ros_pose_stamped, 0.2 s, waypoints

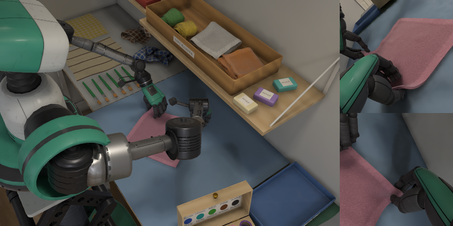R 562 2 37, -12 -7 -99, 77 62 -14, 0, tips 16 43 122, 20 57 125, 4 56 124, -13 53 121, -27 55 109. L 460 170 19, 0 -4 -100, -11 99 -4, 22, tips 15 -27 124, 21 -64 125, 4 -64 125, -12 -64 121, -28 -68 109. Base. Camera -26 -653 1092, 38 55 -75, 83 -56 1
right_pose: {position: {x: 0.5620, y: 0.0022, z: 0.0368}, orientation: {x: -0.430, y: -0.900, z: 0.060, w: 0.038}}
right_gripper: {position: 0.0000}
right_thumb: {thumb_x: 0.0158, thumb_y: 0.0426, thumb_z: 0.1225}
right_index: {index_x: 0.0205, index_y: 0.0573, index_z: 0.1248}
right_middle: {middle_x: 0.0040, middle_y: 0.0559, middle_z: 0.1239}
right_ring: {ring_x: -0.0129, ring_y: 0.0533, ring_z: 0.1213}
right_little: {little_x: -0.0270, little_y: 0.0547, little_z: 0.1091}
left_pose: {position: {x: 0.4599, y: 0.1700, z: 0.0190}, orientation: {x: -0.057, y: 0.998, z: -0.020, w: 0.001}}
left_gripper: {position: 0.0224}
left_thumb: {thumb_x: 0.0150, thumb_y: -0.0268, thumb_z: 0.1243}
left_index: {index_x: 0.0212, index_y: -0.0642, index_z: 0.1252}
left_middle: {middle_x: 0.0042, middle_y: -0.0640, middle_z: 0.1253}
left_ring: {ring_x: -0.0122, ring_y: -0.0639, ring_z: 0.1214}
left_little: {little_x: -0.0277, little_y: -0.0676, little_z: 0.1092}
base: {forward: 0.0000, left: 0.0000, turn_left: 0.000}

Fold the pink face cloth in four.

right_pose: {position: {x: 0.5617, y: 0.0020, z: 0.0370}, orientation: {x: -0.430, y: -0.900, z: 0.056, w: 0.034}}
right_thumb: {thumb_x: 0.0167, thumb_y: 0.0526, thumb_z: 0.1185}
right_index: {index_x: 0.0201, index_y: 0.0495, index_z: 0.1220}
right_middle: {middle_x: 0.0041, middle_y: 0.0543, middle_z: 0.1232}
right_ring: {ring_x: -0.0130, ring_y: 0.0541, ring_z: 0.1213}
right_little: {little_x: -0.0272, little_y: 0.0562, little_z: 0.1091}
left_pose: {position: {x: 0.4591, y: 0.1757, z: 0.0188}, orientation: {x: -0.057, y: 0.998, z: -0.018, w: 0.002}}
left_gripper: {position: 0.0091}
left_thumb: {thumb_x: 0.0150, thumb_y: -0.0331, thumb_z: 0.1243}
left_index: {index_x: 0.0211, index_y: -0.0567, index_z: 0.1253}
left_middle: {middle_x: 0.0042, middle_y: -0.0559, middle_z: 0.1254}
left_ring: {ring_x: -0.0122, ring_y: -0.0564, ring_z: 0.1215}
left_little: {little_x: -0.0277, little_y: -0.0592, little_z: 0.1092}
base: {forward: -0.0001, left: 0.0003, turn_left: 0.000}
